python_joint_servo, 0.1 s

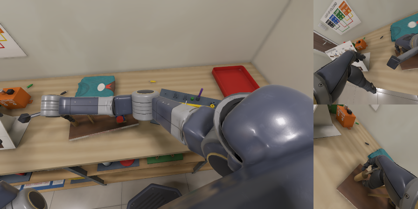R joints -12 63 -65 48 22 -68 67, 624 99 99, 1 7 -100, 100 -9 0, 15, tips 4 25 125, 26 65 126, 6 45 70, -10 41 63, -22 40 56. L joints 11 47 -1 93 7 -104 -6, 572 265 259, 0 0 -100, -100 0 0, 96, tips 15 12 123, 21 -106 124, 4 -106 125, -13 -107 122, -28 -104 102. Torso joints 622. Base. Camera 95 -41 674, 49 -34 -80, -57 -82 0
right.servo_j([-0.204, 1.103, -1.132, 0.843, 0.383, -1.192, 1.172])
right.gripper.move(0.015)
right.move_thumb(0.004, 0.025, 0.125)
right.move_index(0.026, 0.065, 0.126)
right.move_middle(0.006, 0.045, 0.070)
right.move_ring(-0.010, 0.041, 0.063)
right.move_little(-0.022, 0.040, 0.056)
left.servo_j([0.200, 0.823, -0.022, 1.632, 0.127, -1.812, -0.108])
left.gripper.move(0.096)
left.move_thumb(0.015, 0.012, 0.123)
left.move_index(0.021, -0.106, 0.124)
left.move_middle(0.004, -0.106, 0.125)
left.move_ring(-0.013, -0.107, 0.122)
left.move_little(-0.028, -0.104, 0.102)
torso.move(0.622)
base.move(0.000, 0.000, 0.000)

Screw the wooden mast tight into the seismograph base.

right.gripper.move(0.004)
right.move_thumb(0.000, 0.034, 0.124)
right.move_index(0.031, 0.057, 0.126)
right.move_middle(0.006, 0.045, 0.069)
right.move_ring(-0.010, 0.041, 0.062)
